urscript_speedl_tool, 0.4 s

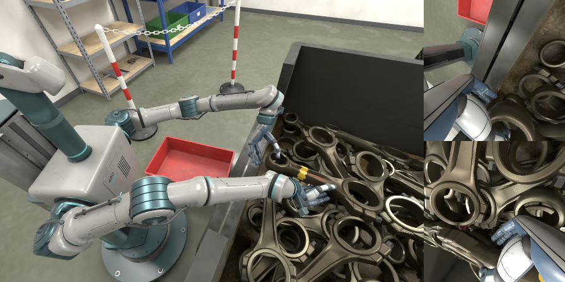R 373 597 277, 98 -9 19, 10 99 -4, 53, tips 15 13 122, 21 81 123, 4 82 123, -12 82 120, -27 83 106. L 201 592 416, 39 53 -76, 70 -70 -13, 60, tips 15 -11 122, 21 -85 123, 4 -85 123, -12 -86 120, -28 -87 105. Camera 1357, -2 76 65, 100 2 0

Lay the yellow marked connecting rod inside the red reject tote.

speedl(in_tool([-0.006, 0.007, 0.020, 0.00, 0.00, 0.00]), a=5) # right
rq_move(110) # right
set_thumb([0.000, 0.000, 0.000]) # right
set_index([0.000, 0.000, 0.000]) # right
set_middle([0.000, 0.000, 0.000]) # right
set_ring([0.000, 0.000, 0.000]) # right
set_little([0.000, 0.000, 0.000]) # right
speedl(in_tool([0.001, 0.000, 0.021, 0.00, 0.00, 0.00]), a=5) # left
rq_move(91) # left
set_thumb([0.000, 0.000, 0.000]) # left
set_index([0.000, 0.000, 0.000]) # left
set_middle([0.000, 0.000, 0.000]) # left
set_ring([0.000, 0.000, 0.000]) # left
set_little([0.000, 0.000, 0.000]) # left
